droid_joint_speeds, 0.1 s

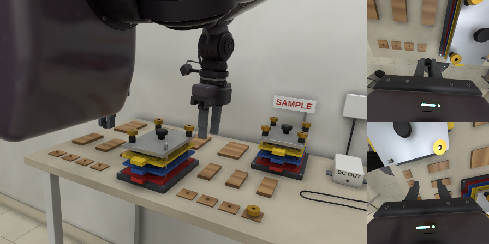R joints 111 31 -117 109 -69 12 -95, 447 -120 135, 0 0 -100, 99 -15 0, 46. L joints 112 38 -114 129 -71 7 -1, 352 127 135, 0 0 -100, 1 -100 0, 17. Torso joints 743. Base. Camera -201 -371 354, 86 43 -28, 46 -89 6

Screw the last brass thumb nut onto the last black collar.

[0.16, 0.71, -0.32, 0.59, 0.07, -0.26, -0.85, 0.58, 0.16, -0.77, 0.19, -0.28, 0.13, 0.34, 0.53, 1.00, 0.000, 0.000, 0.000, 0.00]
